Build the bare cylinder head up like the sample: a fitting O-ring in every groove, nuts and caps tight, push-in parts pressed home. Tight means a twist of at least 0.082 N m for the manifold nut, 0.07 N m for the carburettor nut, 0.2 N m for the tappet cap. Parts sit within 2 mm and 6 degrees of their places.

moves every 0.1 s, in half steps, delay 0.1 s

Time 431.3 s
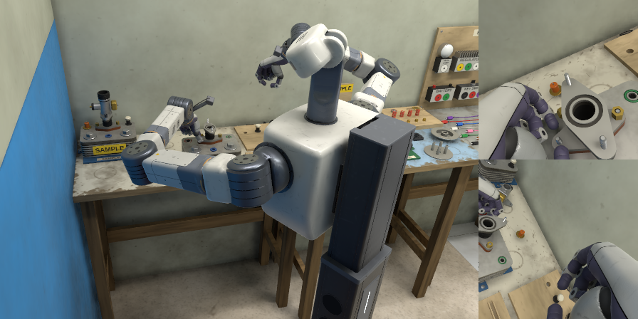C530 R529642621500600500423500563009t518530606i518564608m507543574r490541566l478539559e625626615 L469691612533594508524500403011t517471606i518435608m506456575r490460565l478460559e441651503

L494478499
L492474499
L494476499
L496486499
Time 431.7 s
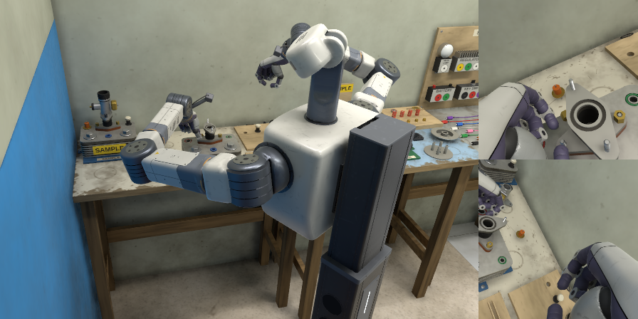C530 R530642621500600500423500563009t518530606i518564608m507543574r490541566l478539559e625626615 L468688612533594508524500403010t517471606i518435608m506456575r490460566l479461559e440650503

hold
hold
L500500500
hold
hold
L502500500
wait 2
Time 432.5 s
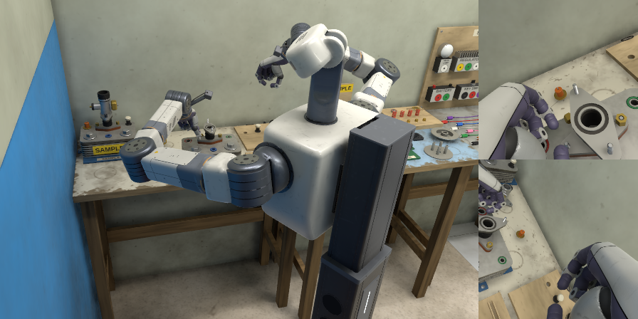C530 R529642621500600500423500563009t518530606i518564608m507543574r490541566l478539559e625626615 L468686612533594508524500403010t517471606i518435608m506456575r490460566l479461559e440649503

hold
L504510501500498500500
L508520501
L508528501500498500500
L506526501500498500500
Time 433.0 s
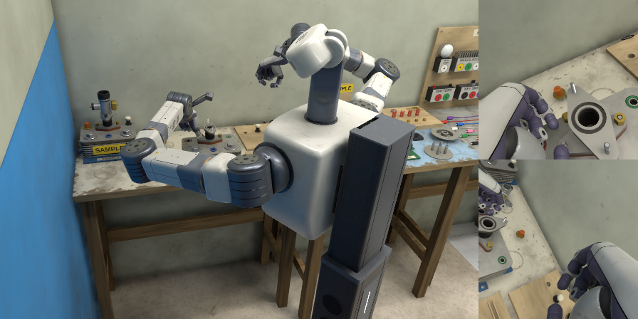C530 R529642621500600500423500563009t518530606i518564608m507543574r490541566l478539559e625626615 L469688612533594508525500403010t517471606i518435608m506456575r490460566l479461559e440650503

L502516500
L502506500500498500500
hold
L500500500
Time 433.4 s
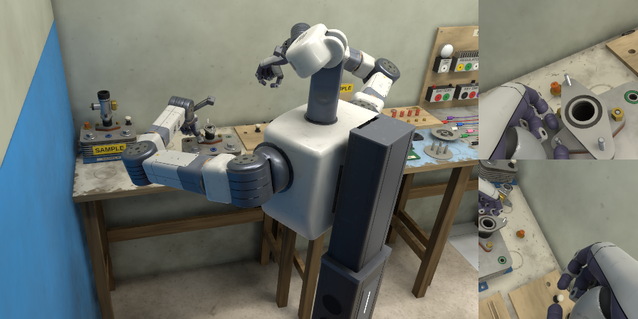C530 R529642621500600500423500563009t518530606i518564608m507543574r490541566l478539559e625626615 L469691612533594509526500404010t517471606i518435608m506456575r490460566l479461559e441652503

hold
L504500503t500498499i500502499m500500499
L513500504t501492497i501507496m500500497r500500498l500500498
L518500511t500497499i500503498m500500499r499500500l500499500
L515500521t501492497i501508497m500500498r500500498l500499498
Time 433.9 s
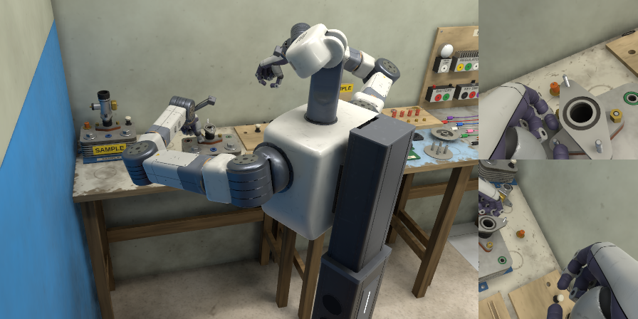C530 R529642621500600500423500563009t518530606i518564608m507543574r490541566l478539559e625626615 L470691613533594509527500404007t518468605i518437607m506456573r490460566l479461559e441652504

L491500517t500502501i500500501m500500502r500500501l500500501
L459500501t501496499i501505499m500500499r500500498l500500499
L453500478t499504503i499496503m500500502r500500502l500500501e480496474
L471504458t497504502r500500501l500500501e473498459
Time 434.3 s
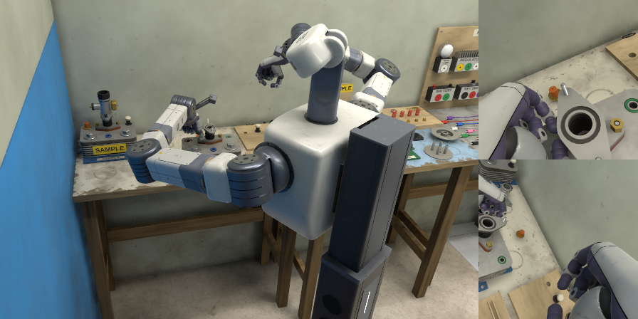C530 R530642621500600500423500563009t518530606i518564608m507543574r490541566l478539559e625626615 L469691615533594509526500403001t520465605i519441606m506457573r490460565l479461559e443652506

L501506460t493508503e479502468
L528506476t492511504e495502493
L543504511500496498500t495506502
L525500541500490500500t499500500
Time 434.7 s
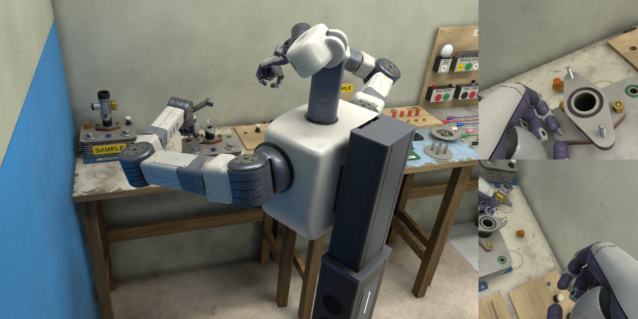C530 R529642621500600500422500563009t518530606i518564608m507543574r490541566l478539559e625626615 L469691609533594509527500404007t517468607i518437608m506457574r490460566l478461559e439652501

L490500537500484500500t501498499
L452500506500480500500
L450500473500480500500
L476500453500480500500
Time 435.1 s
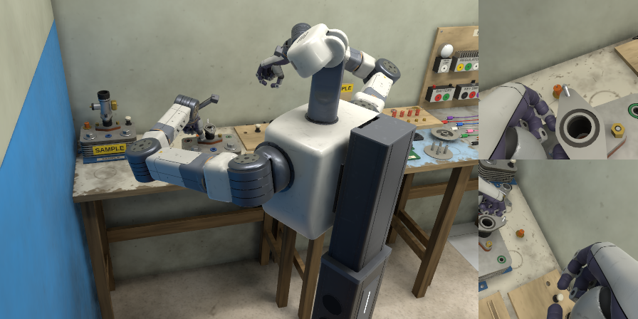C530 R530642622500600500423500563009t518530606i518564608m507543574r490541566l478539559e625626615 L469691615532594512536500407007t519469607i518437608m506457574r490460566l478461559e442651505

L512502466500480500500t496499499i500499500
L551502501500480500500t499501500
L547500532500480500500t500499499i500502499e525494541
L513500545500480500500t501495498i501506497m500500498r500500498l501500499
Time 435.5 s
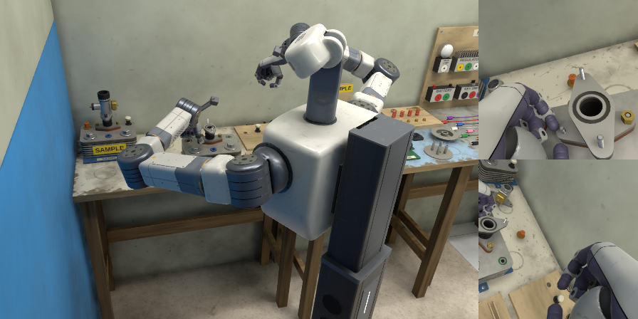C530 R529642621501600500422500563009t518530606i518564608m507543574r490541566l478539559e625626615 L470691610530594517549500413008t517469607i518436608m506457574r490460566l478461559e440652501

L471500529500484502500t501490496i502510495m500500497r500500497l501500497
L450500497t503487494i502511494m500500497r500500497
L459500469t502492497i501507497m500500497r500500497l501500497
L488504451t497507504i498493504m500500502r500500502l500500502
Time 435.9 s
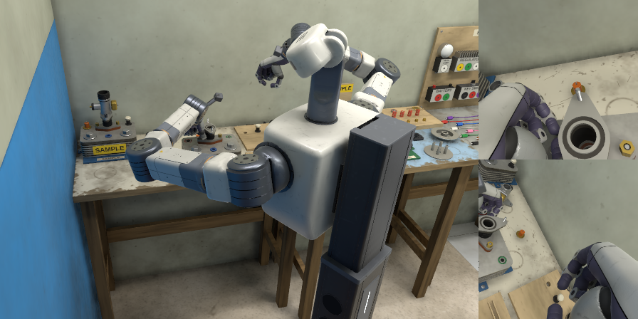C530 R530642621500600500423500563009t518530606i518564608m507543574r490541566l478539559e625626615 L467691614527594520558500418000t520459602i520446603m506457571r490460563l479461557e441651503

L528504468t498509504m500500502r500500502l500500502
L550500505t499507503m500500503r500499503l500500503
L541500535m500500502r500500502
L521498554e527490543
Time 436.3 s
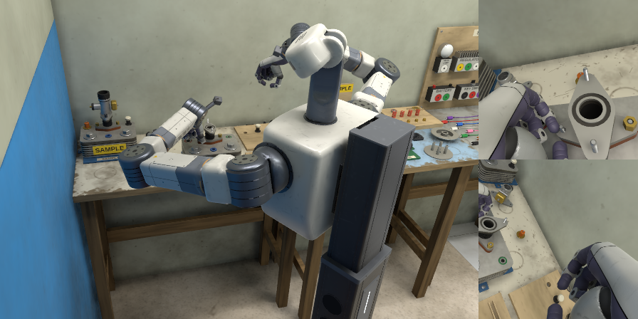C530 R529642620501600500422500563009t518530606i518564608m507543574r490541566l478539559e624626615 L468692609526594520559500420003t517467606i518441606m506457573r490460565l479461559e441652503

L502494549500512498500i499496503
L458500507498518502500
L459498469500526498500
L478498450502530498500
